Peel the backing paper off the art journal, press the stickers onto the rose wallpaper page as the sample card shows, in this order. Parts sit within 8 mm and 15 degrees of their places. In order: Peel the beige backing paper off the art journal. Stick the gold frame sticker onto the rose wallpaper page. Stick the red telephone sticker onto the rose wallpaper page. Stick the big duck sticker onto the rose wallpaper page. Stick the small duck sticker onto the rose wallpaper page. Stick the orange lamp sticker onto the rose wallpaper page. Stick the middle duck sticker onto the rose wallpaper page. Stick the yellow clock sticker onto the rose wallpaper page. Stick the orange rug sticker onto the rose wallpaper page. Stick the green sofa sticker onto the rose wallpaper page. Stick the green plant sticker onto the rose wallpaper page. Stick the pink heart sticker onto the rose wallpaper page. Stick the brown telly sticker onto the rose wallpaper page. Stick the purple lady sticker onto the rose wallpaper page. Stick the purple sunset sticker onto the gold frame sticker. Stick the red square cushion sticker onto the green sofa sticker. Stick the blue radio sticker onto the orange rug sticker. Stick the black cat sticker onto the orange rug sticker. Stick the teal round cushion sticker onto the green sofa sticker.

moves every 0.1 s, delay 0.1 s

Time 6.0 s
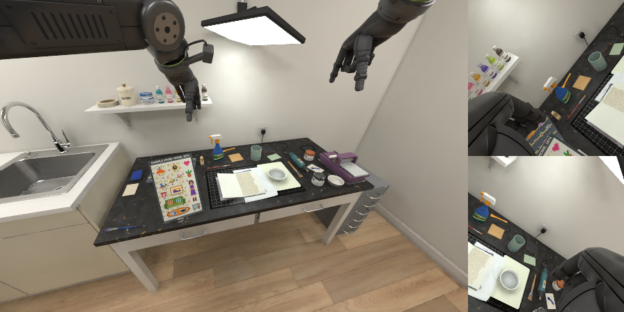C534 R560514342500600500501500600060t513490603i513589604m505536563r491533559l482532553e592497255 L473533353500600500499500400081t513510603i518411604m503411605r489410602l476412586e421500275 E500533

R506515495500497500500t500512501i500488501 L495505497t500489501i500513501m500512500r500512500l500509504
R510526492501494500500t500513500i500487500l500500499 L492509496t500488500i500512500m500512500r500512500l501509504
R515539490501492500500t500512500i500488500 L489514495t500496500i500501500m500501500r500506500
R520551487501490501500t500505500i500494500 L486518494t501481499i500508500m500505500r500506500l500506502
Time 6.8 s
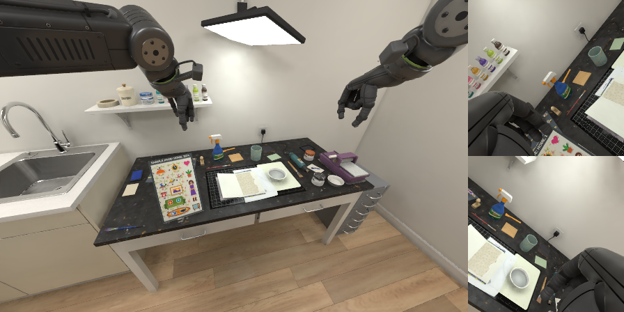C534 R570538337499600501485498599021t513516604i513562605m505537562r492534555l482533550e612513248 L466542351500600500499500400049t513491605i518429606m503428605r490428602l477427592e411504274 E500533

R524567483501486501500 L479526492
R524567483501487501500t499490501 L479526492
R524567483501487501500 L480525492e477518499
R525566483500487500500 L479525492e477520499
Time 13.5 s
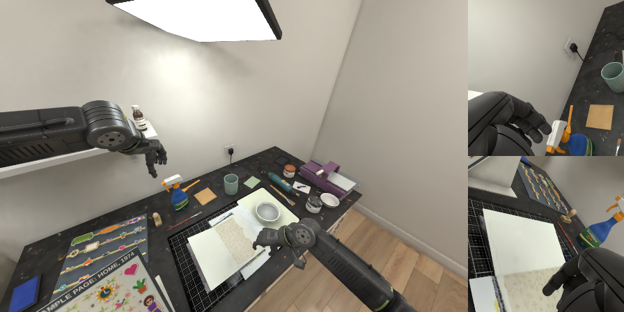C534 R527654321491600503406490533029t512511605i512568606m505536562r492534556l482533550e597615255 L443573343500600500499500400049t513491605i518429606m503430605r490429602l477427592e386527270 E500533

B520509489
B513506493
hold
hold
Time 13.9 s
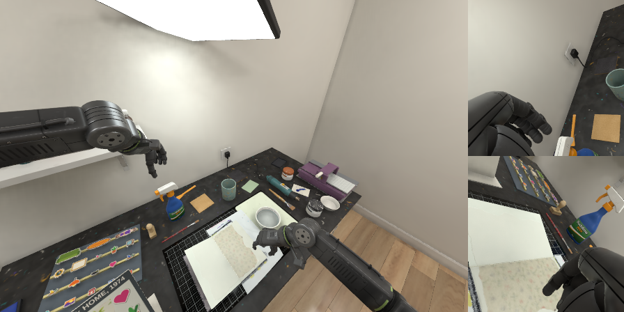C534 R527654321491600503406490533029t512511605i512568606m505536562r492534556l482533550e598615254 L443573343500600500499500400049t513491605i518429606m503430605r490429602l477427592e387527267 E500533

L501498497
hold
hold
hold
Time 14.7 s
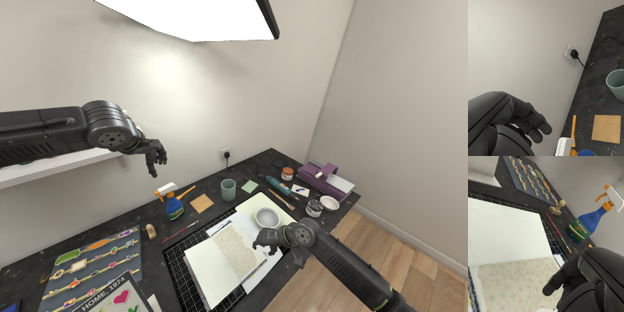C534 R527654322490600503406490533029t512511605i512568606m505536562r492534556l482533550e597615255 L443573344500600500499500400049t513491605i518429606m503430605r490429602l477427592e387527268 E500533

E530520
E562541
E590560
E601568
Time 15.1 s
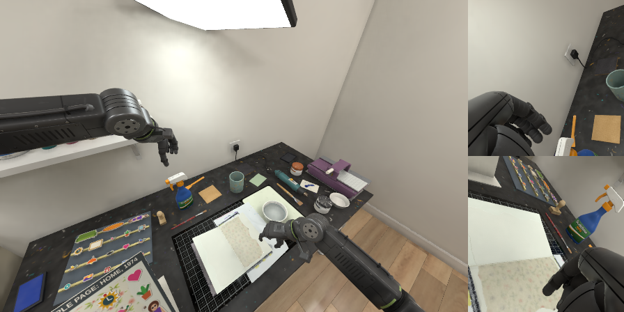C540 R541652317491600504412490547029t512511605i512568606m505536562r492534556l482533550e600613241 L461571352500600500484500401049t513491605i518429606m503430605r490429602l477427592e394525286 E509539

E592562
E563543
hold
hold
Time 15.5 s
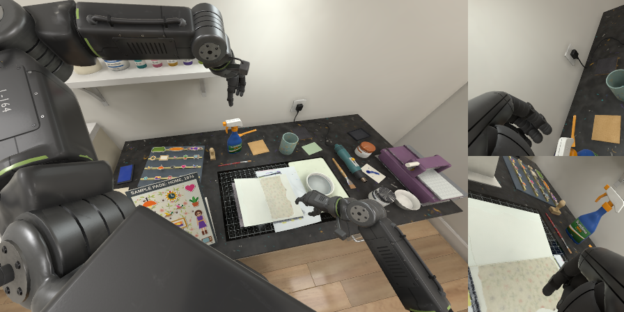C554 R570647300493600507434490575029t512511605i512568606m505536562r492534556l482533550e599608207 L508566360500600500450500414049t513491605i518429606m503430605r490429602l477427592e422520322 E530553

hold
hold
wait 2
R499501500501499501500
R498503501501498502500
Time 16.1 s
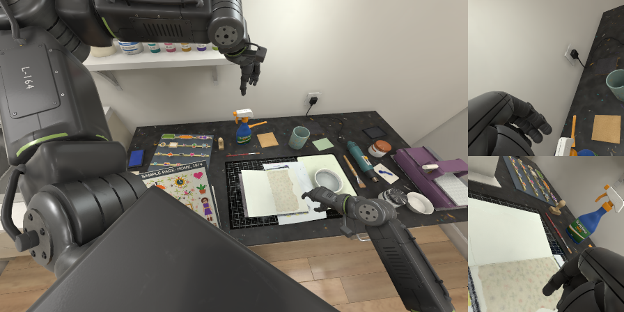C555 R572647298493599507436490576029t512511605i512568606m505536562r492534556l482533550e598608205 L511566360500600500447500415049t513491605i518429606m503430605r490429602l477427592e424520325 E531554

R497507502502497504500
R496511504503496506500
R494515506505494508500
R493517507506493509500
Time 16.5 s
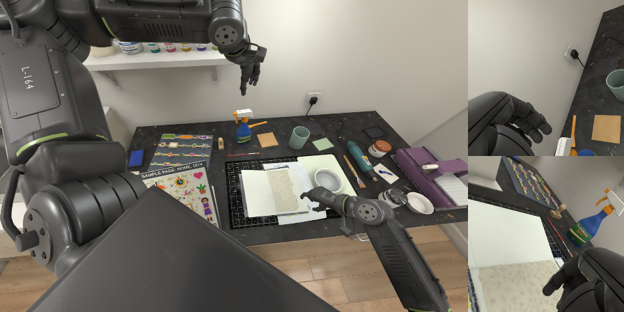C555 R571649299488599509434485574029t512511605i512568606m505536562r492534556l482533550e596609206 L511566360500600500447500415049t513491605i518429606m503430605r490429602l477427592e424520325 E531554

R493518506507492510500
R494518505506493509500
R495519504505495507500
R496521504503497504500
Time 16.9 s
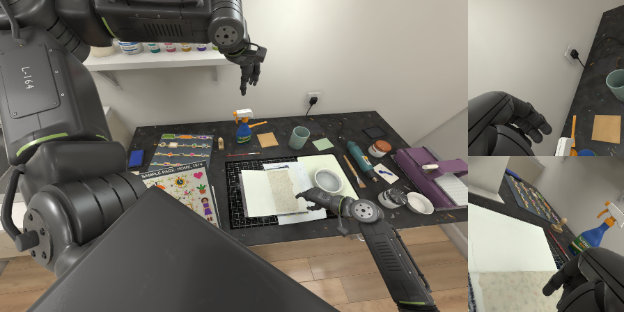C555 R569654302478597514431475567029t512511605i512568606m505536562r492534556l482533550e594611208 L511566360500600500447500415049t513491605i518429606m503430605r490429602l477427592e424520325 E531554

R497521502
R498519501
R499515500
R500511499500500500500
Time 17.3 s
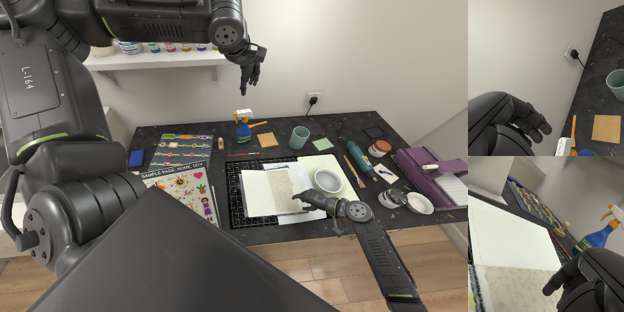C555 R567662303474595516430470565029t512511605i512568606m505536562r492534556l482533550e590614211 L511566360500600500447500415049t513491605i518429606m503430605r490429602l477427592e424520325 E531554

hold
R500503499
hold
hold
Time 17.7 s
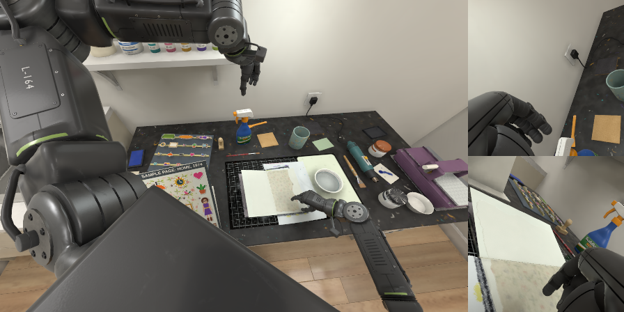C555 R567664303474595516430470565029t512511605i512568606m505536562r492534556l482533550e590614211 L511566360500600500447500415049t513491605i518429606m503430605r490429602l477427592e424520325 E531554

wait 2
R500500499
R500501499
R500502499
R499502499
R500502499
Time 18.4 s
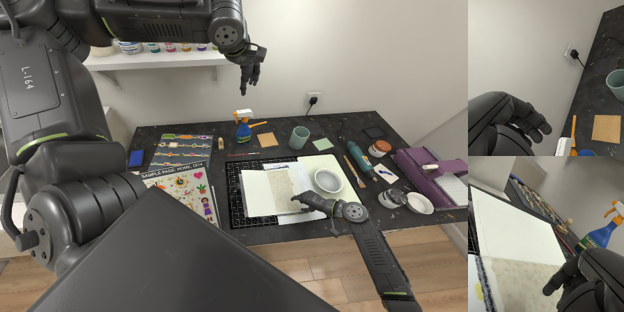C555 R567664303474595516430470565029t512511605i512568606m505536562r492534556l482533550e589614211 L511566360500600500447500415049t513491605i518429606m503430605r490429602l477427592e424520325 E531554

R500502499
R500502499
R500502499
R500502499
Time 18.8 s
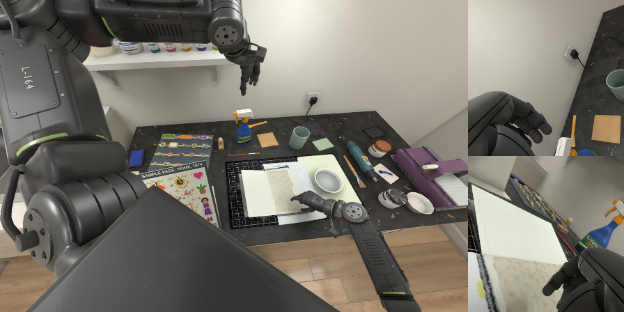C555 R567665303474595516430470565029t512511605i512568606m505536562r492534556l482533550e589614211 L511566360500600500447500415049t513491605i518429606m503430605r490429602l477427592e424520325 E531554

R500502500
R500502500
R499503499
R500499499
hold
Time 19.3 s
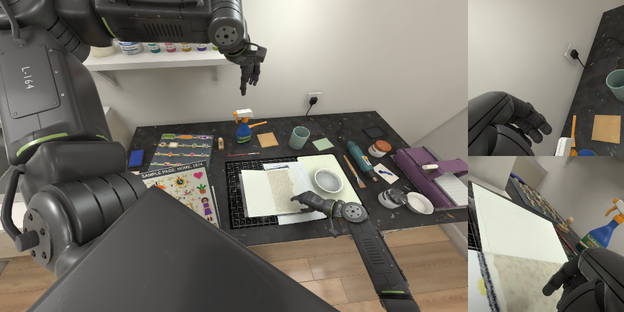C555 R568666303475595516430471565028t513511605i512568606m505536562r492534556l482533550e589614212 L511566360500600500447500415049t513491605i518429606m503430605r490429602l477427592e424520325 E531554

hold
hold
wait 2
R498500499
R498501499500499500500t500502500i500498500
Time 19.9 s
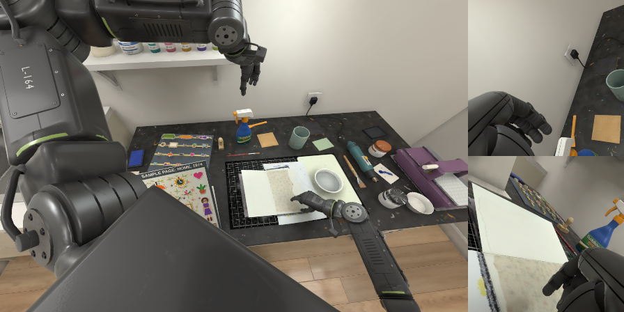C555 R568666303474595516430471565029t513511605i512568606m505536562r492534556l482533550e589614211 L511566360500600500447500415049t513491605i518429606m503430605r490429602l477427592e424520325 E531554

R498501500t500506500i500495500l500500499
R498501501t501511499i501491499m500500497r500500498l501500498
R497501501t501514498i501488498
R497501501t499500500i500499500m500500501r500500501l500500501
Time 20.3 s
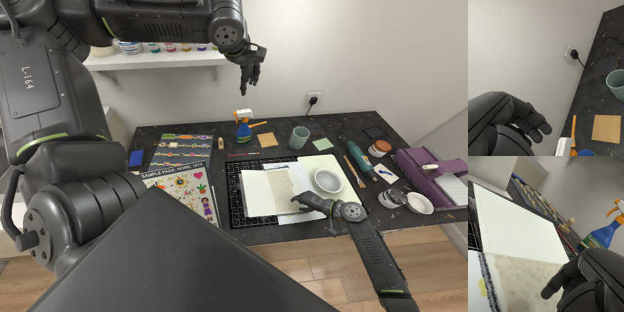C555 R567666303474595515429471564018t513518604i513561605m505536561r492534555l482533549e589614212 L511566360500600500447500415049t513491605i518429606m503430605r490429602l477427592e424520325 E531554

Rt499495501i499504501m500500502r500500501
R498500501t499495501i499504501
R498500501t500499500
R498501501t500501500i500498500
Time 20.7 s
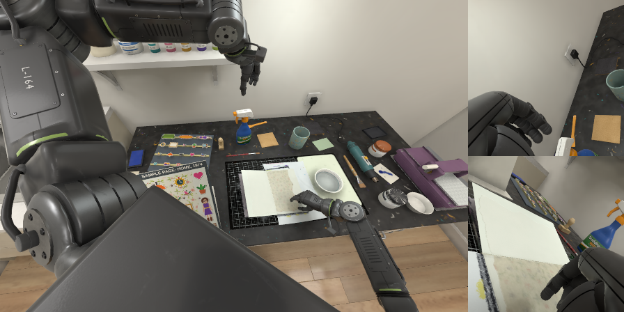C555 R566666304474595515429471564019t513518604i512562606m505536562r492534555l482533550e589615213 L511566360500600500447500415049t513491605i518429606m503430605r490429602l477427592e424520325 E531554

R498501501t501506499i501494499l501500499
R498501501t500510498i501491498m500500498r500500498l501500498
R497501501t501512498i502489498m500500497
R497501501t500506499i500495499r500500497l501500498
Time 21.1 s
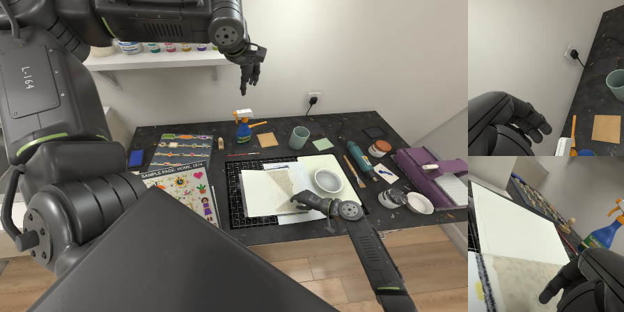C555 R566667304474595515429471564006t513526603i514553604m505536560r492534554l482533549e588615213 L511566360500600500447500415049t513491605i518429606m503430605r490429602l477427592e424520325 E531554

Rt500506499i500494499m500500497l501500498
R498500501t500495501i499504501m500500503r500500502l500500502
R498500501t500500501i500499500m500500502r500500502l500500501
R498500501t499496501i499504501m500500504r500500503l500500502
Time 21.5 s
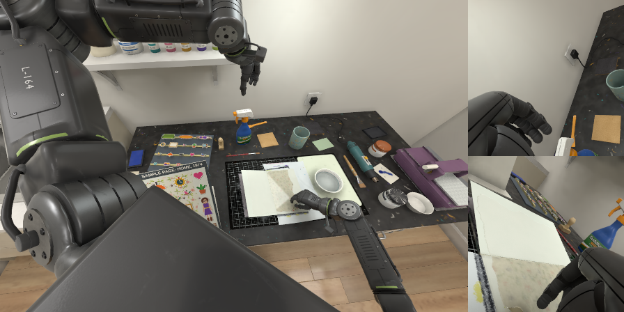C555 R565667305474595515429471564003t513528603i513552604m505536560r492533554l483533549e588615214 L511566360500600500447500415049t513491605i518429606m503430605r490429602l477427592e424520325 E531554

Rt500502500i500498500m500500501r500501500
R499499500t499497501i499503501m500500501r500500501l500500501
R500497499t500496501
R500494499
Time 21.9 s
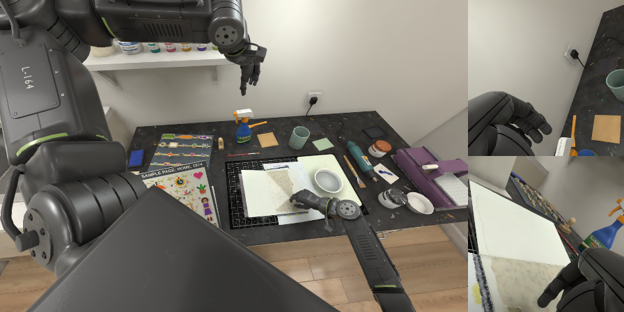C555 R565667305474595515429471564005t513526604i513553605m505536562r492534555l482533550e588615214 L511566360500600500447500415049t513491605i518429606m503430605r490429602l477427592e424520325 E531554

R500493499499500499500t500496501
R500492499498500497500t500499500
R500491499495500493500t500501500
R500491499493500489500
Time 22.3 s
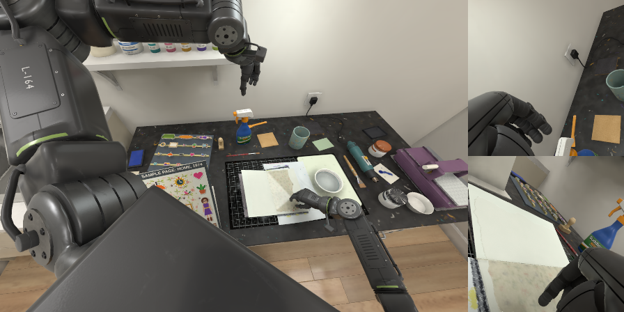C555 R565665305476596514429473565010t513523605i513554605m506536562r492534556l482533550e588615214 L511566360500600500447500415049t513491605i518429606m503430605r490429602l477427592e424520325 E531554

R500492499491501487500
R500494498490501486500
R501496498492500488500
R501498498494500491500
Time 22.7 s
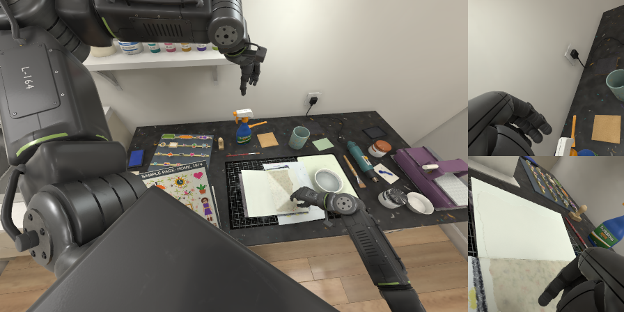C555 R565663305491600503426491567009t513524605i513554605m506536562r492534556l482533550e592612216 L511566360500600500447500415049t513491605i518429606m503430605r490429602l477427592e424520325 E531554

hold
R500499499
R500499499499500499500
hold
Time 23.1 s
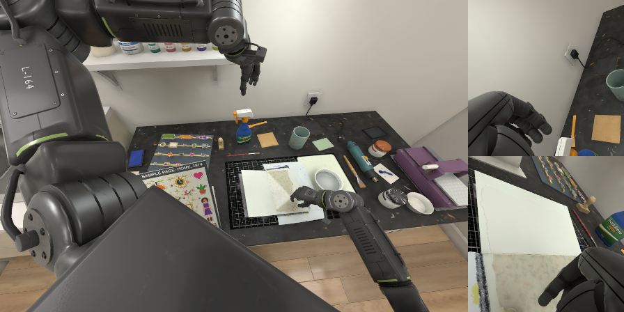C555 R566663304495600500426496567009t513524605i513554605m506536562r492534556l482533550e592612217 L511566360500600500447500415049t513491605i518429606m503430605r490429602l477427592e424520325 E531554

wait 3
Rt500496501i500505502
Rt499486502i499516502
Rt500477501i499523501
Rt500471498i500523498
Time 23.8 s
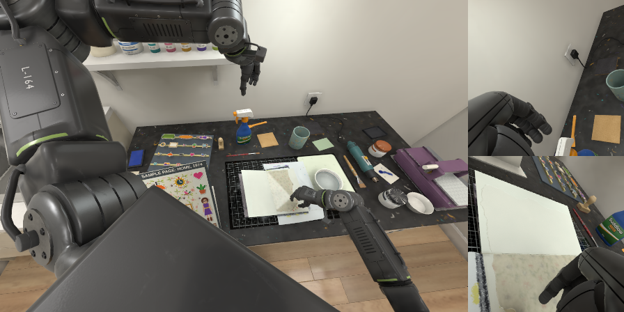C555 R566663304496600500426497567022t512516606i512565607m506536562r492534556l482533550e592611217 L511566360500600500447500415049t513491605i518429606m503430605r490429602l477427592e424520325 E531554

Ri501520496
Rt500487497i501512497
hold
hold
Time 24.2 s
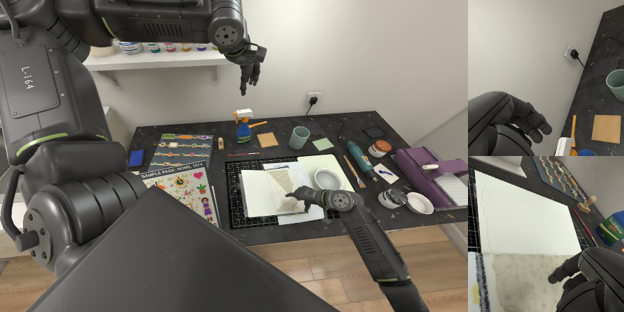C555 R566663304496600500426497567059t513491604i513589604m505536562r492534556l482533550e592611217 L511566360500600500447500415049t513491605i518429606m503430605r490429602l477427592e424520325 E531554

Rt500501500i500497501
R499500499t500509500i500490499
R499501499t500513496i500488496
Rt500515489i500486488
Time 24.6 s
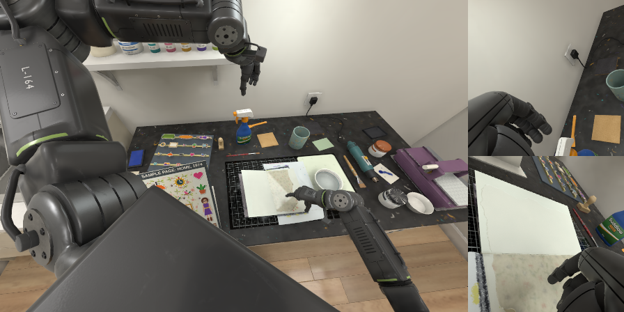C555 R566663304496600500426497567051t513495604i513581604m505536562r492534556l482533550e592611217 L511566360500600500447500415049t513491605i518429606m503430605r490429602l477427592e424520325 E531554

R500502499t500512488i500489488
Rt501510491i501490492
R500502499t501510496i501490497
R500502499t501509498i501495499
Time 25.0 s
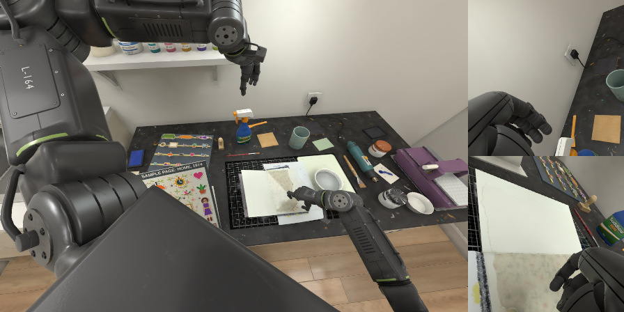C555 R566664304496600500426497567027t513512592i513566592m505536562r492534556l482533550e592612217 L511566360500600500447500415049t513491605i518429606m503430605r490429602l477427592e424520325 E531554

R500503499t500505499i500495500
R500503499i500497500
R500503499
R500503499
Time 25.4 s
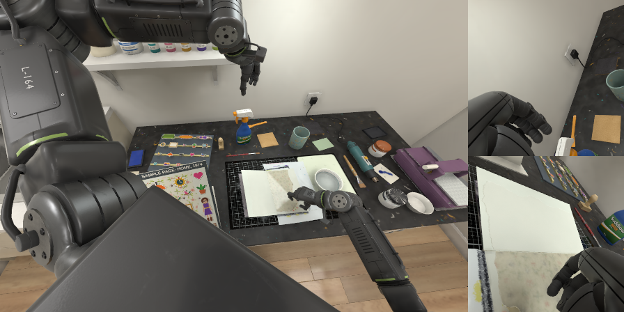C555 R566665304496600500426497567017t514518590i514560592m505536562r492534556l482533550e592612217 L511566360500600500447500415049t513491605i518429606m503430605r490429602l477427592e424520325 E531554

R500503499t500499500i500499500
R500503499t500502500i500496499m500500499r500500499l500500499
R500503499t501500500i500499500m500500501r500501500l501500500
R499503499t500503499i500497499m500501500r500500499l500500499
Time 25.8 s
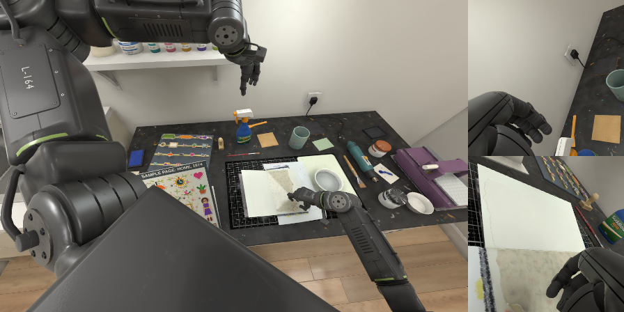C555 R566666304496600500426497567015t514519590i514557591m505536562r492534555l482533550e591612218 L511566360500600500447500415049t513491605i518429606m503430605r490429602l477427592e424520325 E531554

R499503499t501501500i500502500m500500501r500500501l500500501
R500503499t500501500
R500503499
R500504499
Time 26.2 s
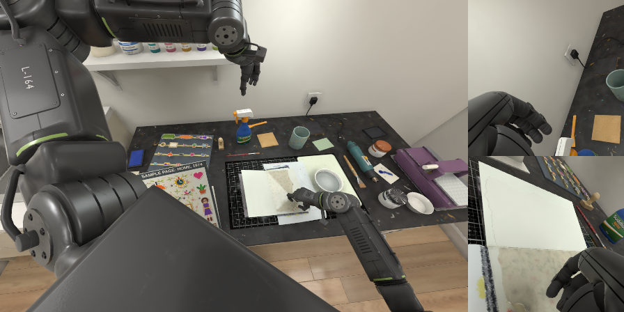C555 R566667304496600500426497567015t514520590i514559591m505536563r492534556l482533550e591612218 L511566360500600500447500415049t513491605i518429606m503430605r490429602l477427592e424520325 E531554

R500504499
R500504499
R500504499
R500505499
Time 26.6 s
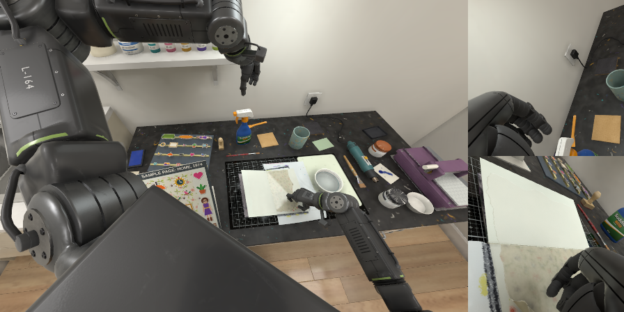C555 R566668304496600500426497567015t514520590i514559591m505536563r492534556l482533550e590613218 L511566360500600500447500415049t513491605i518429606m503430605r490429602l477427592e424520325 E531554

R500505499
R500506499
R500505499
R500505499
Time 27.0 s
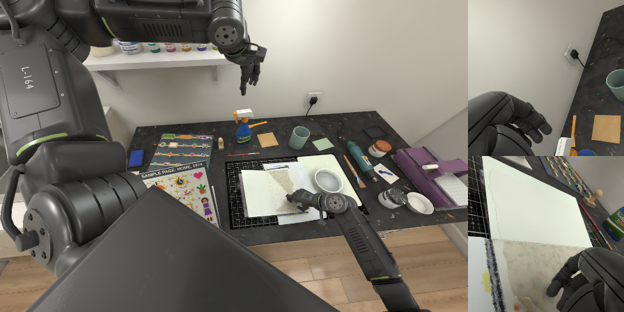C555 R566670304496600500426497567015t514520590i514559591m505536563r492534556l482533550e590613218 L511566360500600500447500415049t513491605i518429606m503430605r490429602l477427592e424520325 E531554

R500504499
hold
R500502499
hold
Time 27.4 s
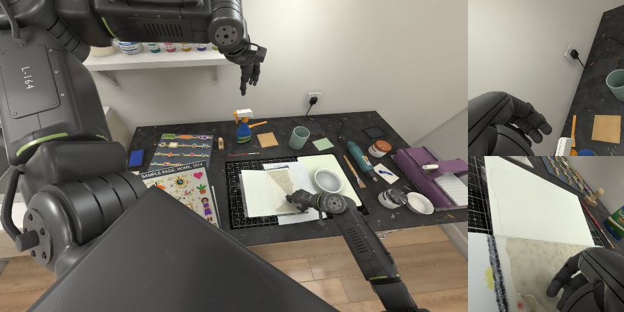C555 R566672304496600500426497567015t514520590i514559591m505536563r492534556l482533550e589613218 L511566360500600500447500415049t513491605i518429606m503430605r490429602l477427592e424520325 E531554

hold
Rt500504501i500496501
hold
Ri500495500
Rt501503500i501495500
Ri501495500
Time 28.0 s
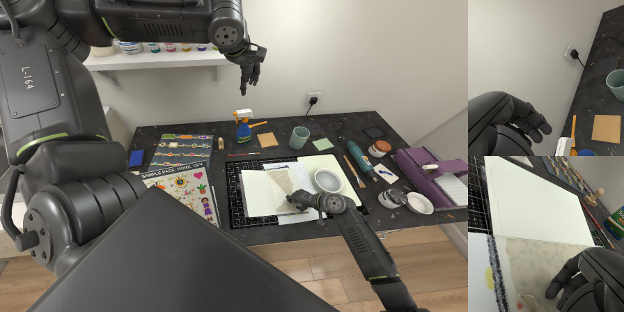C555 R566672305496600500426497567010t514523591i514556592m505536563r492534556l482533550e589613219 L511566360500600500447500415049t513491605i518429606m503430605r490429602l477427592e424520325 E531554

Rt500502500i500495500
Rt500502500i500495500
Rt500503500i501495500
Rt500503500i501495500
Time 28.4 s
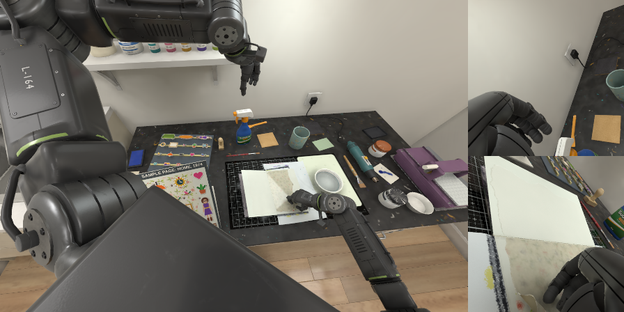C555 R566672305496600500426497567005t515525591i515551592m506536563r492534556l482533550e589613219 L511566360500600500447500415049t513491605i518429606m503430605r490429602l477427592e424520325 E531554

Rt500503500i501495500
Rt500503500i500499500
Rt500504500
Rt500505499
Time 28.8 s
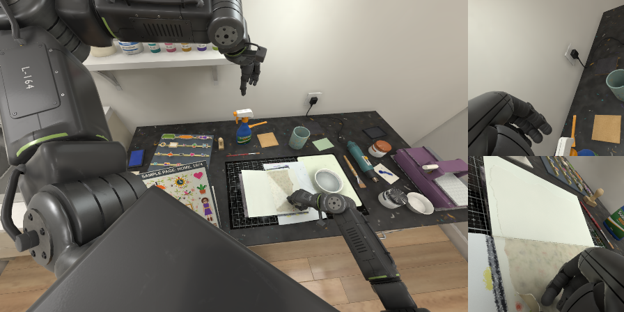C555 R566671305496600500426497567002t515528591i516548592m506536563r492534556l482533550e589613218 L511566360500600500447500415049t513491605i518429606m503430605r490429602l477427592e424520325 E531554

hold
Rt500505500
hold
Rt500504500
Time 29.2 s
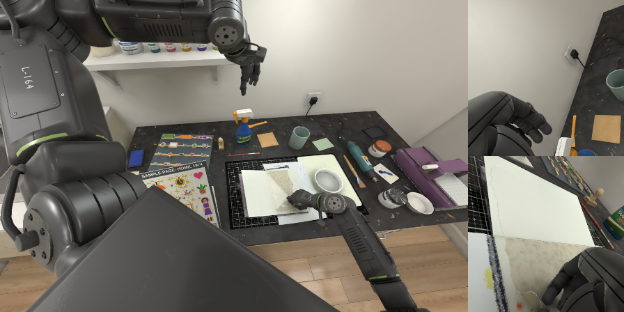C555 R566671305496600500426497567000t514531591i515549592m506536563r492534556l482533550e589613219 L511566360500600500447500415049t513491605i518429606m503430605r490429602l477427592e424520325 E531554

Rt500500499i500498499
Rt501503498i501495498m500500499r500500499l500500499
Rt501506496i501493496m500500497r500500497l501500498
Rt501507496i501492496
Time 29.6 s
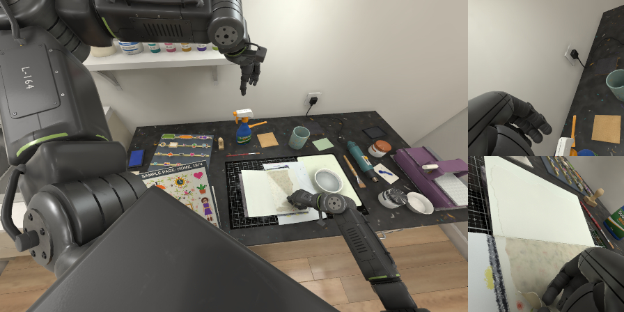C555 R566672305496600500426497567000t514532591i515549592m506536562r492534556l482533550e589613219 L511566360500600500447500415049t513491605i518429606m503430605r490429602l477427592e424520325 E531554

Rm500500497l501500498
Ri501494497m500500497r500500498l500500498
Rr500500498l500500498
Rm500500497r500500498l500500498
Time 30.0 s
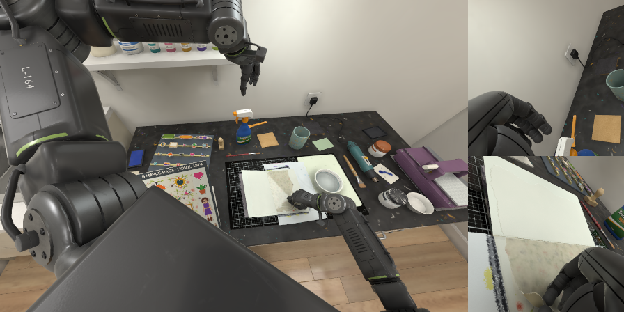C555 R566672304496600500426497567000t514534589i516547591m506536558r492534552l483533547e589613218 L511566360500600500447500415049t513491605i518429606m503430605r490429602l477427592e424520325 E531554

Rr500500498l500500498
Rm500500497r500500498
Rr500500498l500501498
Rm500500498r500501498
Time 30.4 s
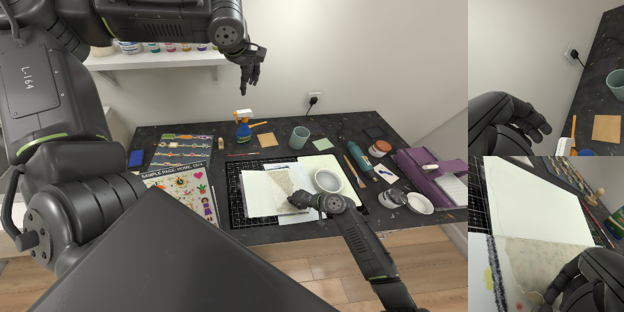C555 R566672304496600500426497567000t514535589i516547591m506536555r492533550l482533545e589613218 L511566360500600500447500415049t513491605i518429606m503430605r490429602l477427592e424520325 E531554

Rm500501499
Rm500501499l500501499
Rr499501499
R500499499m500501499l500501499
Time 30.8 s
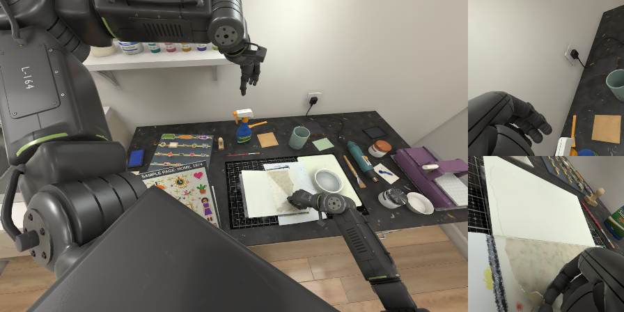C555 R566672304496600500426497567000t514535589i516547591m506537553r492534548l482534544e589613218 L511566360500600500447500415049t513491605i518429606m503430605r490429602l477427592e424520325 E531554

R500497499
R500496499r500501499
R499494499
R499494500
